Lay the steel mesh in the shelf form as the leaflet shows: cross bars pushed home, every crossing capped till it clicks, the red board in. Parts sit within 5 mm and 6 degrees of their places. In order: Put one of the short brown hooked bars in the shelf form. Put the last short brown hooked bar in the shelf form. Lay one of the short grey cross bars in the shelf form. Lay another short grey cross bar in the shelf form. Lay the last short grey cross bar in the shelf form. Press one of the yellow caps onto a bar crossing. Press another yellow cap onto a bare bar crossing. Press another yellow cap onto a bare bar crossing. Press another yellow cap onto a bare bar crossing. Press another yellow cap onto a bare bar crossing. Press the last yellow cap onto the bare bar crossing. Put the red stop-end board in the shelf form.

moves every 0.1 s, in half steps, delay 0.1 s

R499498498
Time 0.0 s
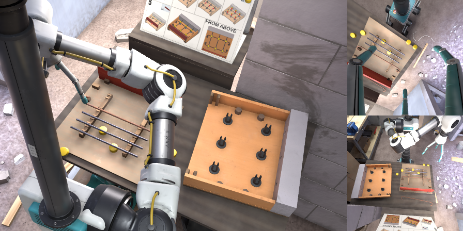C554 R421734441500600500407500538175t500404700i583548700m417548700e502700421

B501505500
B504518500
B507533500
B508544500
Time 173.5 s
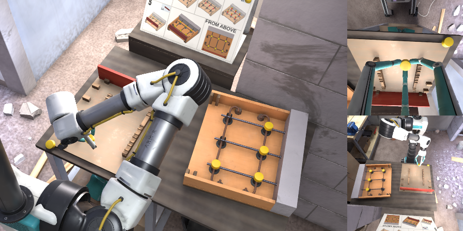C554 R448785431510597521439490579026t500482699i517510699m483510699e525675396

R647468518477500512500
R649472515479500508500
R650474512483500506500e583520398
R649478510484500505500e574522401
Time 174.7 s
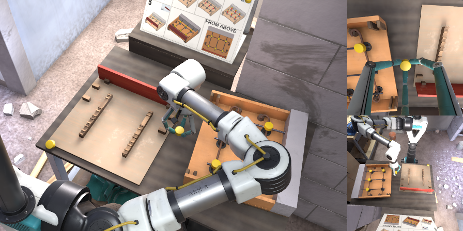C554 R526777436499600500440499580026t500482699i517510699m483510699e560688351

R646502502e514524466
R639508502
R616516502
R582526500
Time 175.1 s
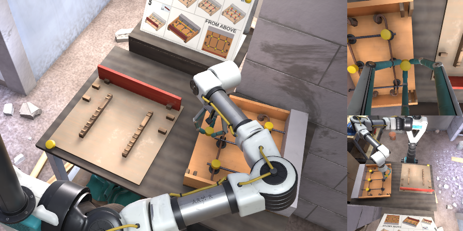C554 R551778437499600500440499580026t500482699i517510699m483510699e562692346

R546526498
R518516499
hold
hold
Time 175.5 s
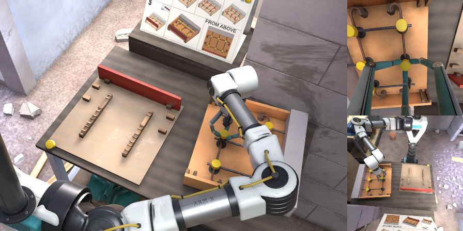C554 R560782437500600500440500580026t500482699i517510699m483510699e563694345

hold
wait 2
R496496500
hold
hold
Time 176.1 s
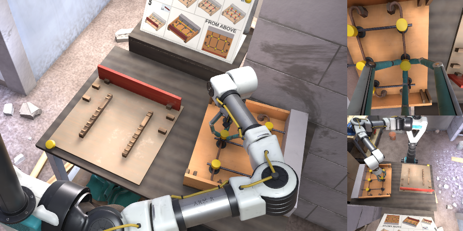C554 R559782437500600500440500580026t500482699i517510699m483510699e563694346

Rt500510497m515492494
hold
hold
R496500498
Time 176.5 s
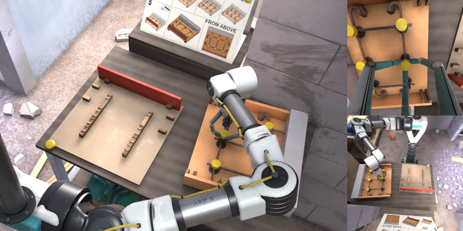C554 R559782437500600500440500580026t500482699i517510699m483510699e563694346

R496504498
R497512499
R497518499
R499520498i485493495m515492495
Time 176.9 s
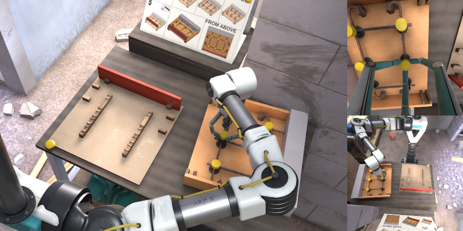C554 R559784437500600500440500580026t500482699i517510699m483510699e563695346

R499520498
R499516498
R497512499
hold
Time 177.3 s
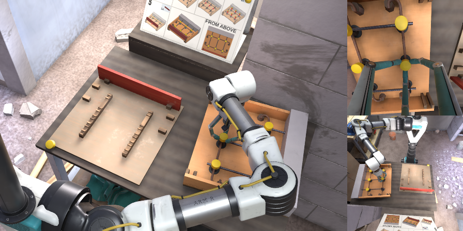C554 R559788437500600500440500580026t500482699i517510699m483510699e563696346

hold
hold
R496504498e499498505
R496512498
R497516499
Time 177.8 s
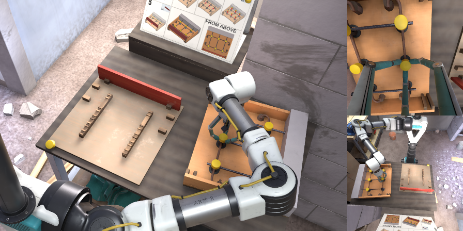C554 R559789437500600500440500580026t500482699i517510699m483510699e563696347

R497518499
hold
hold
R499508498
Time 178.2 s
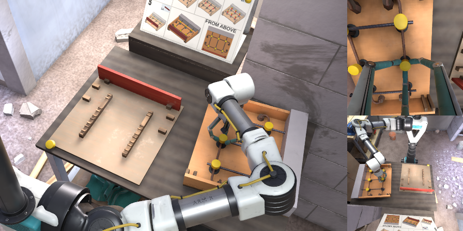C554 R559790437500600501440500580025t500481699i517509699m483510699e563696347

R499500498
R499494498
R497490499
R496490498
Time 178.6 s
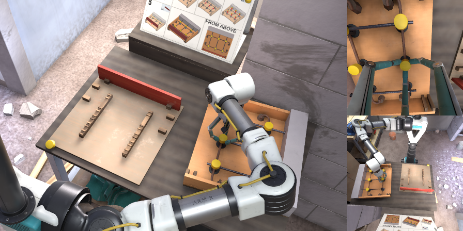C554 R559790437500600500440500580026t500482699i517510699m483510699e563696347

hold
hold
Rt500508498i489495496m511494496
R497494499t500502500i496498499m504498499
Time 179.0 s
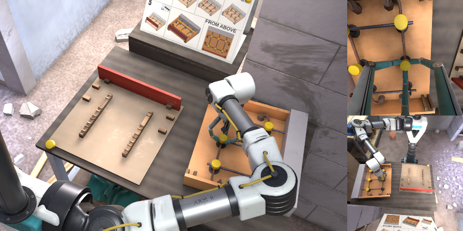C554 R559789437500600500440500580026t500482699i517510699m483510699e563696346

Rt500499500i501500500m499500500
R497490499t500499500m499501500
R495472499t500498500i501501500m499501500
R487452498t500498500i502501500m498501500
R460432496t500494500i504503500m496502500
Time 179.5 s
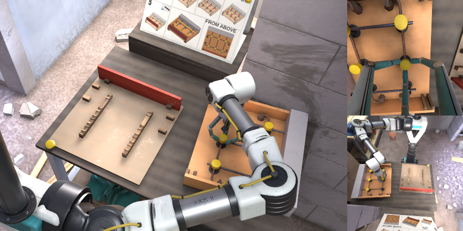C554 R559787437500600500440500580031t500479699i519511699m481511699e563695346

R430422496t500493500i506503500m495503500e493470497
R392438495m496502500e490464506
R363462494e488468519
R344486494t500499500e487474529
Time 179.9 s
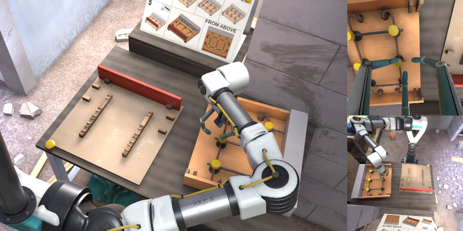C554 R547776437500600501440500580044t500472699i525514700m476514699e561690347

R337496494e484478543
R336500492e478476553
R335502490e472472562
R335502490501500502500
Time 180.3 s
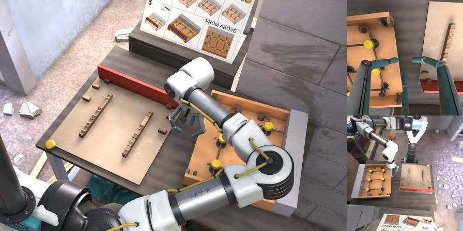C554 R519775435501600500440500580045t500471699i525514700m475514699e557684356

R338502491503500501500
R339506490506500499500
R342508491508500498500e448470581
R346510489510500497500
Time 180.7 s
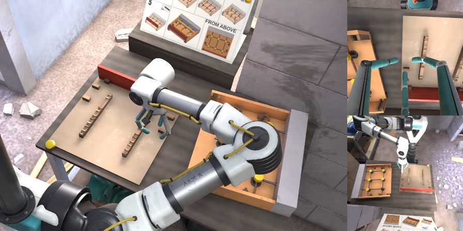C554 R492776434502600503440499580045t500471699i525514700m475514699e550679370

R347510488513500494500
R349512486516500495500
R351514485517500494500e413480592
R353516486519498493500e400480594
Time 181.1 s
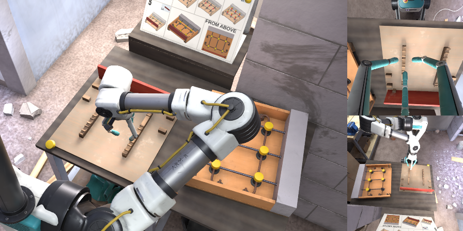C554 R467778433506599510440496580045t500471699i525514700m475514699e535674386

R355518485523498491500e385484596
R357520484523500491500e367486593
R357520484525500492500
R357520484525500492500
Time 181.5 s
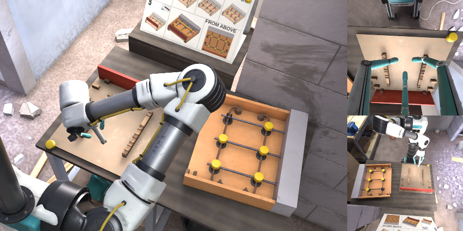C554 R443782431512597522439489579045t500471699i525514700m475514699e512671403

R357520484525500492500
R360522485524500490500
R362526485524500490500
R375536487526500489500e320520527
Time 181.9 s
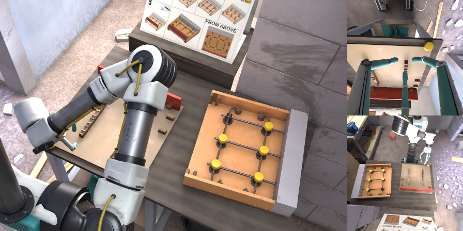C554 R420785430518591536438482577045t500471699i525514700m475514699e481673414

R392548488526498489500e341546524
R422550491523498491500e390576527
R452544494517498494500
R477528497512500497500
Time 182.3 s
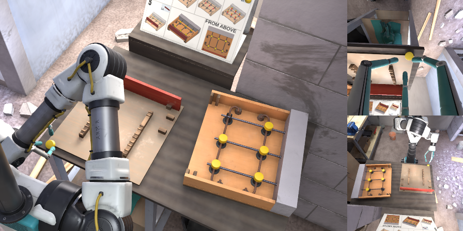C554 R403793429523584548437475573045t500471699i525514700m475514699e458683418

R489512497
hold
hold
hold
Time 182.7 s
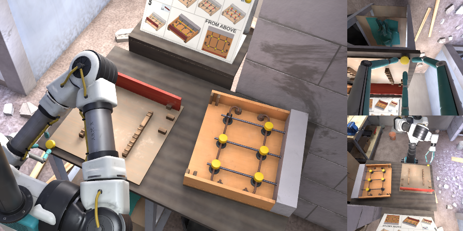C554 R401795429524582552437473572045t500471699i525514700m475514699e456687419

Re525540515
Re525540515
Re517538513
hold
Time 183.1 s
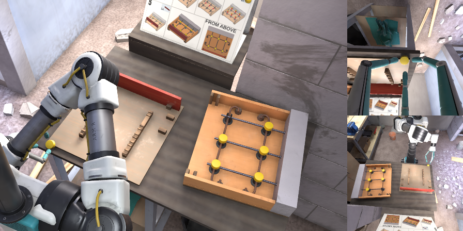C554 R401795429524582552436473572045t500471699i525514700m475514699e458691420

hold
hold
hold
hold
hold
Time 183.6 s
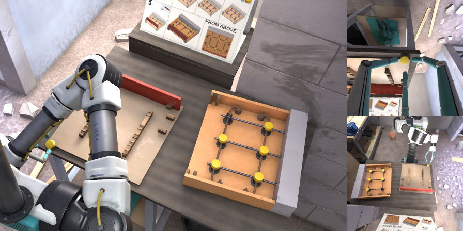C554 R401795429524582552437473572045t500471699i525514700m475514699e459692421

R502500499
hold
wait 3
R501508502501500497500e503520505
R504520507502500496500e505536509
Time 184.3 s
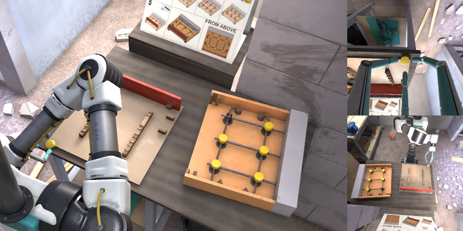C554 R401795429524582552437473572045t500471699i525514700m475514699e459693421

R507532512504500495500e506544510
R509536515505500497500e508546509
R508532514e512546509
R506524513t500503500i497499500m502499500e517542508
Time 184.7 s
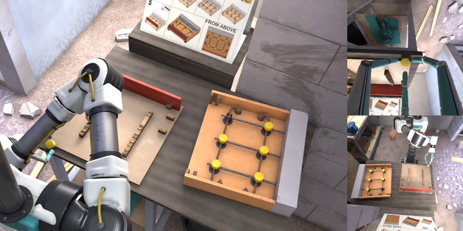C554 R403800431526580554436473572045t500471699i525514700m475514699e460701423

R503514510t500505500i495498500m504498500
Rt500505500m504498500
Rt500505500i496497500m504498500
Rt500505500i496497500m504497500
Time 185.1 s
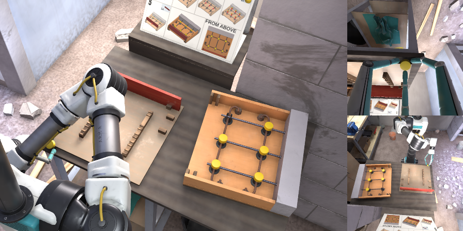C554 R403803433526580554436472572035t500476699i521512700m479512699e461704423

Rt500505500i496497500m504497500
Rt500505500i496498500m499500500
Rt500503499i496498499m504498499
Rt500506498i491495497m511494497
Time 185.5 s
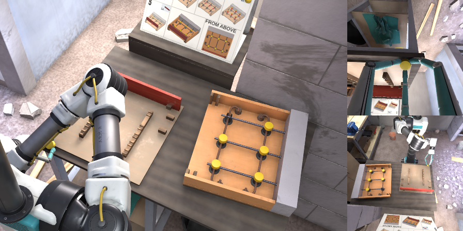C554 R404803433526580554436472572029t500481700i517511700m480511700e462704423

R500492500t500506497i490493496m513493496
R500482500i490494496m511494496
R508464505498500501500
R521444508497500502500i490496497
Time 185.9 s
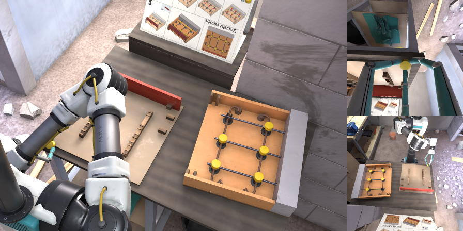C554 R404801433526580554436472572027t500481699i517509699m482510699e463703423

R552436513489500505500m509495497
R589438519480500510500
R625446525471500513500
R646452528467500515500t500507498i489495496m511493496
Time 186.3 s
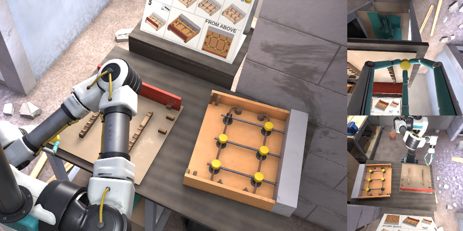C554 R413792436523585547437476574027t500481698i517510699m482510699e485697421

R655456528465500516500t500509498i488494496m513493496e721476422
R655458528464500517500i487493495m515492495e707480402
R655462528464500517500t500510498
R656464529465500516500
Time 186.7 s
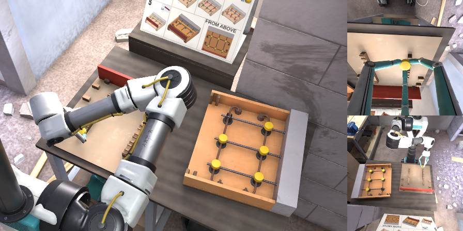C554 R439785440514595529438485577026t500481699i517509699m482510699e521693407

R656466529467500515500
R654468530471500513500
R653472529474500511500
R656478529479500508500e572508414
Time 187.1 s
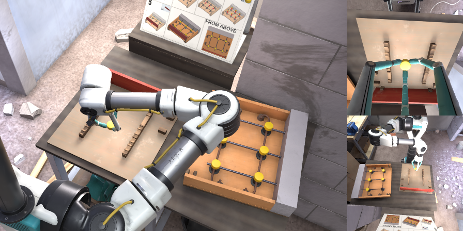C554 R466780444504599510439495579026t500482699i517509699m482510699e542695389

R655482528484500505500e558510425
R655486528490500503500e549510430
R655490528494500501500e543516436
R656494529e536514443
